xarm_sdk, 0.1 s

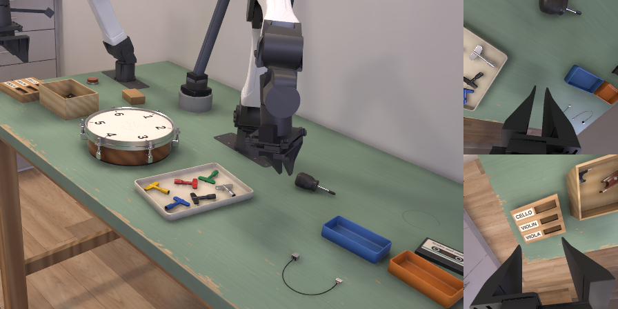R 397 -296 117, -3 0 -100, -1 100 0, 75. L 216 565 105, -4 16 -99, -38 91 17, 18. Camera 938 1169 568, -62 -65 -43, -75 65 10
right.set_servo_cartesian([397.4, -295.9, 117.1, -179.8, -1.6, -179.5])
right.set_gripper_position(850)
left.set_servo_cartesian([216.4, 565.0, 104.8, 170.4, 1.2, -157.8])
left.set_gripper_position(209)

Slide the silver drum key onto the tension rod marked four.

left.set_servo_cartesian([225.5, 537.7, 102.6, 165.3, 5.1, -149.0])
